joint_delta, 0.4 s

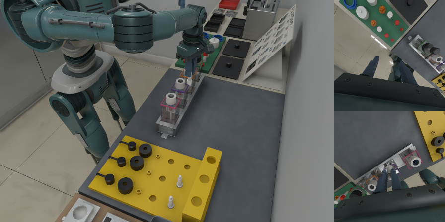R joints 96 5 -104 90 -83 77 -76, 410 52 221, 0 -1 -100, -35 -94 1, 12. L joints 109 109 -91 135 -83 106 -126, 239 419 316, 1 1 -100, 47 -89 0, 56. Torso joints 472. Base. Camera 629 -689 740, -28 68 -68, 92 39 0

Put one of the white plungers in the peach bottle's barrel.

R490339524381514519545497 L500501499501500499500500
